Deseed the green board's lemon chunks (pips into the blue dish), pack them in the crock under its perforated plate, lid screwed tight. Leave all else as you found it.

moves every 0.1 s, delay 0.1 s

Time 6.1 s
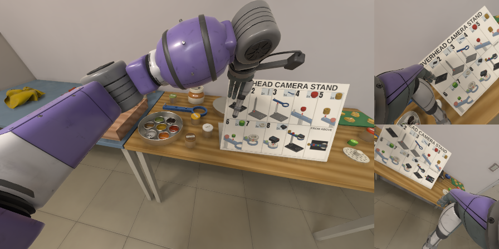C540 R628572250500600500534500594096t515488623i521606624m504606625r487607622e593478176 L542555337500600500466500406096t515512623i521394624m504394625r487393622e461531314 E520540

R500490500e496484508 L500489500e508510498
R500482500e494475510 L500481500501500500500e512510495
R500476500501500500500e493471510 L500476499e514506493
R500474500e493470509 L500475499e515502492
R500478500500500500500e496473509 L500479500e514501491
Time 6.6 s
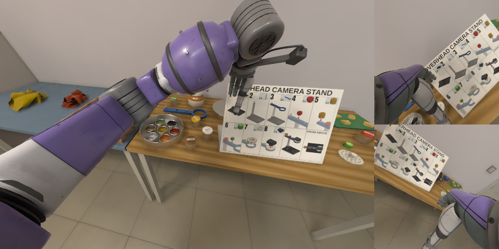C540 R629570251500600501534499594096t515488623i521606624m504606625r487607622e590474182 L543553339500600501466501406096t515512623i521394624m504394625r487393622e468542313 E520540

R500486500e502477510 L500487501e512503490
Re503486509 L501496501499500500500e511509491
L501502500e507509495
L500503500e503506498
R500499500500500500500
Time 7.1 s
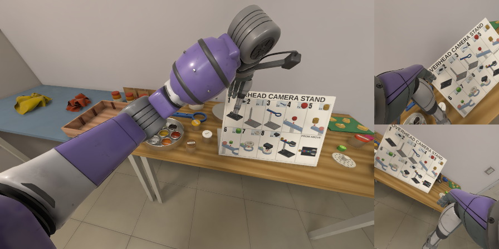C540 R630572253500600500534500594096t515488623i521606624m504606625r487607622e591473187 L543556341500600500466500406096t515512623i521394624m504394625r487393622e473551311 E520540

hold
hold
L500498501501501501500
L498494502503504502500e492488505
L495489505505508503500e481477509
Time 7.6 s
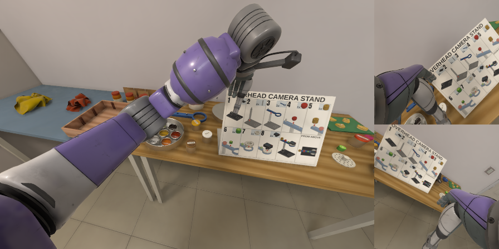C540 R630572253500600500534500594096t515488623i521606624m504606625r487607622e591473187 L543555341499600502463501407096t515512623i521394624m504394625r487393622e472549312 E520540

L490485508506511504500e472468510
L484484510506512505500e464459509
L477486511504512505500e457454506
L468487512501510504500e451453501
L462488512498507501500e447453494
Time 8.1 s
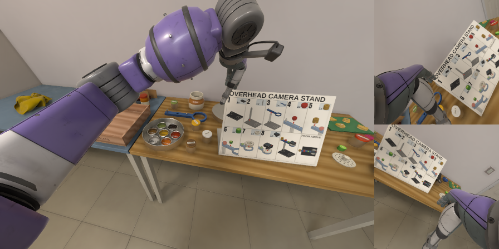C540 R630572253500600500534500594096t515488623i521606624m504606625r487607622e590473187 L533547346492599511445505417096t515512623i521394624m504394625r488393622e453527315 E520540

Re502498499 L458489511495505499500e447458488
L460490508493502496500e453465485
L465494505493500495500e461477485
L472492503495499494500e468484486
L483495501496499496500e482490491
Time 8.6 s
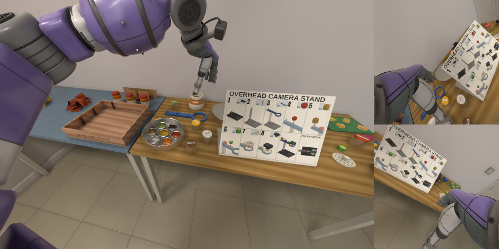C540 R630572253500600500534500594096t515488623i521606624m504606625r487607622e591473187 L514543350498600502442501418096t515512623i521394624m504394625r487393622e430511308 E520540

L493497500
L499499500
hold
hold
hold
hold
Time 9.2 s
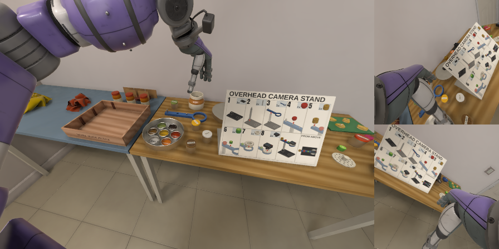C540 R630572253500600500534500594096t515488623i521606624m504606625r487607622e591473187 L512542350500600500443500418096t515512623i521394624m504394625r487393622e428510307 E520540

R502500500501501500500
R505499500503503499500
R508498499505505499500
R510499498507506500500 L500500500
R512500498509507500500
R514501498510508499500
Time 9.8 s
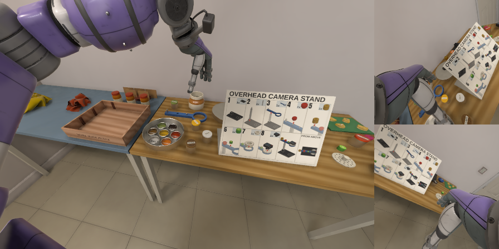C540 R633572253501600509541492591096t515488623i521606624m504606625r487607622e594478179 L512543350500600500443500418096t515512623i521394624m504394625r487393622e428510307 E520540

R515503499511510500500
R513506500511511501500
R512509501510512502500
R509513504509511503500e513537477
R506516508509510504500
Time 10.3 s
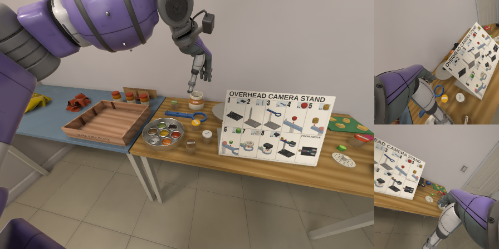C540 R641574253503596527558476578096t515488623i521606624m504606625r487607622e600494166 L512543350500600500443500418096t515512623i521394624m504394625r487393622e428510307 E520540

R501519513508509505500e516546484
R496520518506508505500e518548493
R490522525504505507500e519548499
R484520530502502507500e519545508
R478519535500500507500e519543514
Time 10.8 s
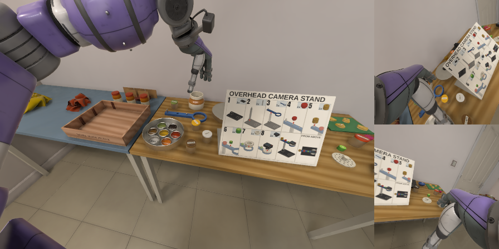C540 R638585263497592538571475566096t515488623i521606624m504606625r487607622e609518163 L512542350500600500443500418096t515512623i521394624m504394625r487393622e428510307 E520540

R473514537498497506500e518537521
R468510538497494505500e517532526
R465505538495492503500e517524532
R464501536494491501500e515517536
R463497533493489499500
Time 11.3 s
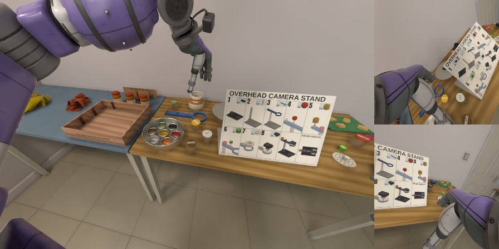C540 R622591283485594532566485574096t515488623i521606624m504606625r487607622e618533178 L512542350500600500443500418096t515512623i521394624m504394625r487393622e428510307 E520540

R465494528492488498500
R468490524492488496500e509503536
R472489519492489494500e507496534
R476488515492489493500e505487531 Le501499500
R479490510492490493500e504484527
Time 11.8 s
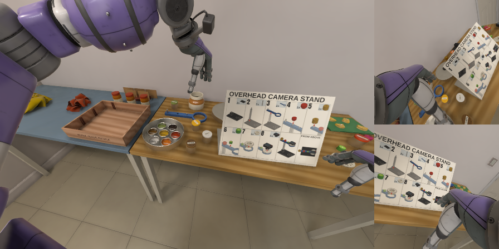C540 R605587295487598514548493587096t515488623i521606624m504606625r487607622e622534196 L512543350500600500443500418096t515512623i521394624m504394625r487393622e428511307 E520540

R484488508493492493500e502486522
R487489505494493494500e501489519
R491491503495494495500e501491514
R493493502496496496500e499491511
R495495502497497497500e499492508 Le501498500
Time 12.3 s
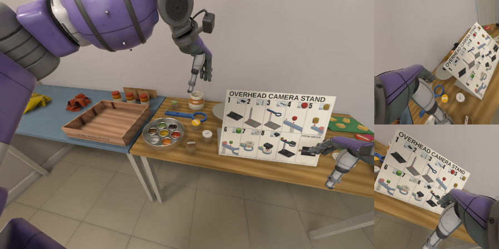C540 R598582298498600502536499593096t515488623i521606624m504606625r487607622e622527206 L512542350500600500443500418096t515512623i521394624m504394625r487393622e428510307 E520540

R498498501499498498500
hold
hold
hold
hold
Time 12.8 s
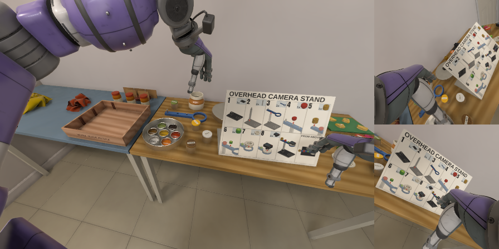C540 R597581298500600500534500594096t515488623i521606624m504606625r487607622e622527206 L512543350500600500443500418096t515512623i521394624m504394625r487393622e428510307 E520540

B501499500
B502497500
B504495500
B506492500
B508490500
B510487500
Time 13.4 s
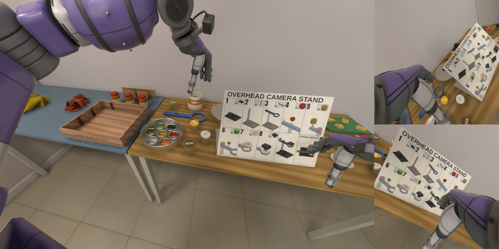C540 R597581298500600500534500594096t515488623i521606624m504606625r487607622e622527206 L512543350500600500443500418096t515512623i521394624m504394625r487393622e428510307 E520540

B511484500
B513482500
B515479500
B517477500
B518475500
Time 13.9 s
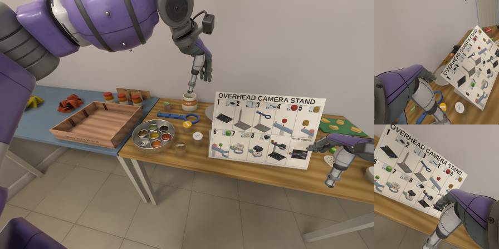C540 R597581298500600500534500594096t515488623i521606624m504606625r487607622e622527206 L512543350500600500443500418096t515512623i521394624m504394625r487393622e428510307 E520540

B520473500
B522471500
B523469500
B524467500
B525466500
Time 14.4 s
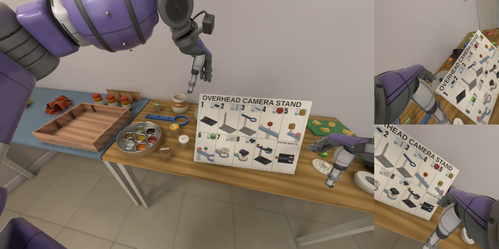C540 R597581298500600500534500594096t515488623i521606624m504606625r487607622e622527206 L512543350500600500443500418096t515512623i521394624m504394625r487393622e428510307 E520540

B526465500
B527463501
B528462501
B529461500
B529460500
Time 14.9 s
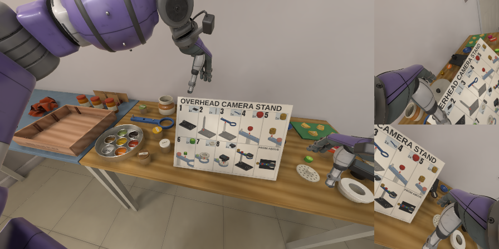C540 R597581298500600500534500594096t515488623i521606624m504606625r487607622e622527206 L512543350500600500443500418096t515512623i521394624m504394625r487393622e427510307 E520540

B530459500
B530460500
B530459500
B530459500
B530459500
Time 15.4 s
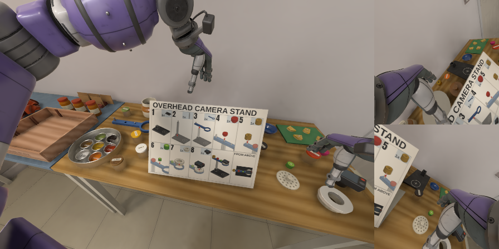C540 R597581298500600500534500594096t515488623i521606624m504606625r487607622e622527206 L512543350500600500443500418096t515512623i521394624m504394625r487393622e428510307 E520540

B530460500
B529460500
B529461500
B528461500
B528462500
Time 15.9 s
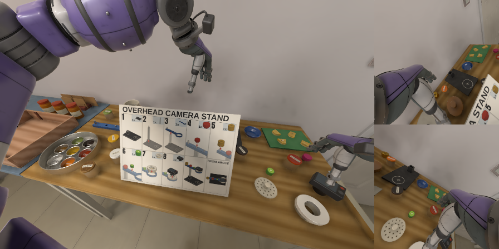C540 R597581298500600500534500594096t515488623i521606624m504606625r487607622e622527206 L512543350500600500443500418096t515512623i521394624m504394625r487393622e427510307 E520540

B527463501
B527465501
B525466500
B524467500
B523469500
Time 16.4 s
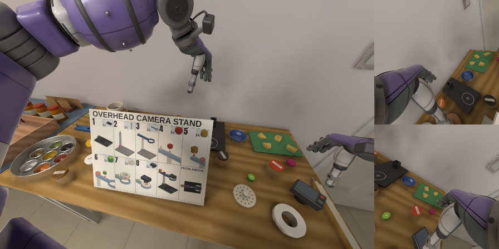C540 R597581298500600500534500594096t515488623i521606624m504606625r487607622e622527206 L512543350500600500443500418096t515512623i521394624m504394625r487393622e427510307 E520540

B521471500
B520473500
B518475500
B517478500
B515480500
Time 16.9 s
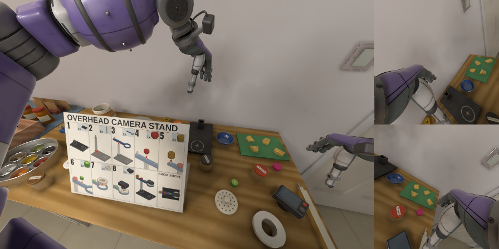C540 R597581298500600500534500594096t515488623i521606624m504606625r487607622e622527206 L512543350500600500443500418096t515512623i521394624m504394625r487393622e427510307 E520540

B513482500
B511484500
B510487500
B508490500
B506492500
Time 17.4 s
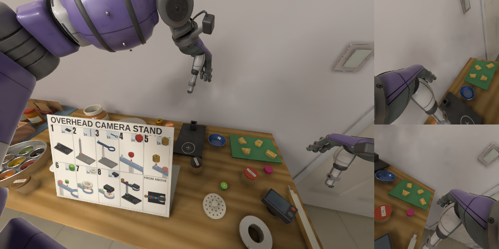C540 R597581298500600500534500594096t515488623i521606624m504606625r487607622e622527206 L512543350500600500443500418096t515512623i521394624m504394625r487393622e427510307 E520540

R499499500 B503495500
hold
B501499500
hold
B501498500
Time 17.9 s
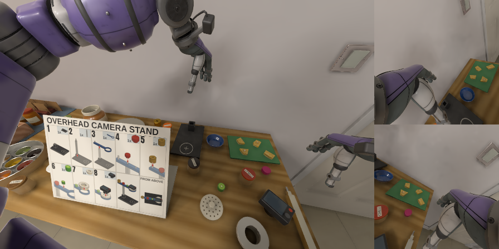C540 R597581298500600500534500594096t515488623i521606624m504606625r487607622e622527206 L512543350500600500443500418096t515512623i521394624m504394625r487393622e428510307 E520540

B502497500
B503497500
B503496500
B503495500
B504495500
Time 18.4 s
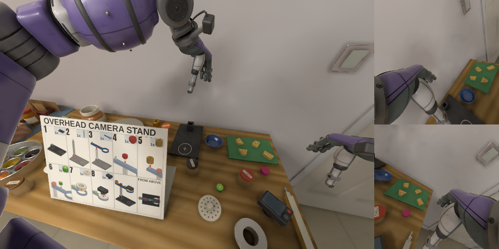C540 R597581298500600500534500594096t515488623i521606624m504606625r487607622e622527206 L512543350500600500443500418096t515512623i521394624m504394625r487393622e428510307 E520540

B504494500
B505493500
B505493500
B505493500
B506493500
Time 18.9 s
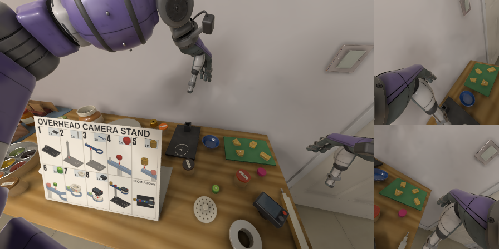C540 R597581298500600500534500594096t515488623i521606624m504606625r487607622e622527206 L512543350500600500443500418096t515512623i521394624m504394625r487393622e427510307 E520540

B506492500
B506491500
B506491500
B507491500
B507491500
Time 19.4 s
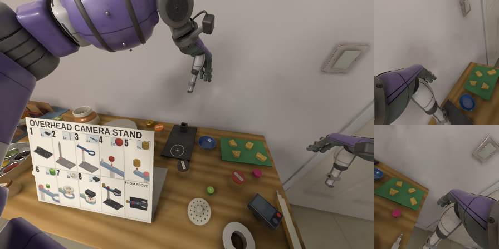C540 R597581298500600500534500594096t515488623i521606624m504606625r487607622e622527207 L512543350500600500443500418096t515512623i521394624m504394625r487393622e428510307 E520540

B506492500
B506492500
B506491500
B507491500
B506492500
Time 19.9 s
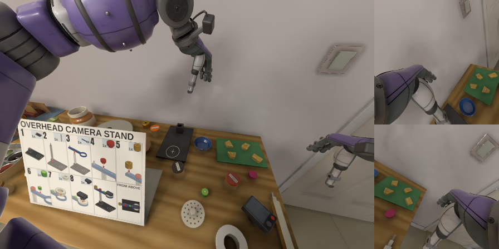C540 R597581298500600500534500594096t515488623i521606624m504606625r487607622e622527207 L512543350500600500443500418096t515512623i521394624m504394625r487393622e428510307 E520540

B506492500
B505493500
B505493500
B505493500
B505494500
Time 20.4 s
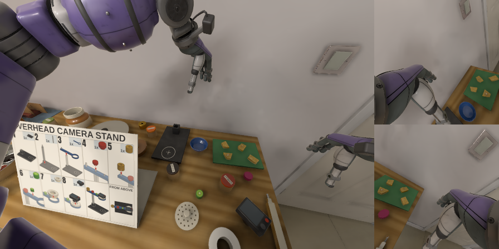C540 R597581298500600500534500594096t515488623i521606624m504606625r487607622e622527206 L512543350500600500443500418096t515512623i521394624m504394625r487393622e428510307 E520540

B504495500
B503495500
B503496500
B503497500
B502497500
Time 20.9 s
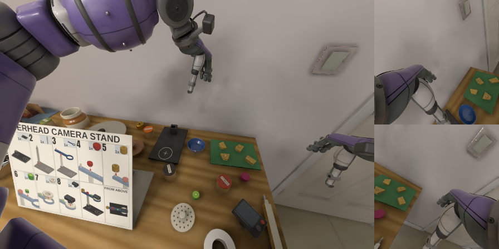C540 R597581298500600500534500594096t515488623i521606624m504606625r487607622e622527207 L512543350500600500443500418096t515512623i521394624m504394625r487393622e427510307 E520540

hold
B501499500
hold
hold
hold
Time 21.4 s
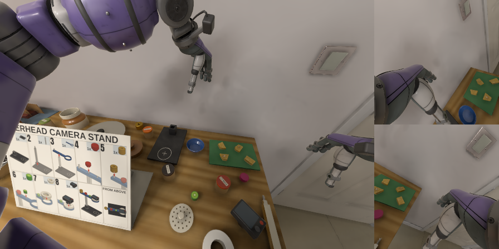C540 R597581298500600500534500594096t515488623i521606624m504606625r487607622e622527206 L512543350500600500443500418096t515512623i521394624m504394625r487393622e427510307 E520540

hold
hold
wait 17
Rm500498500
Ri498500500m500481499r500489501
Ri496500500m500456485r500458494
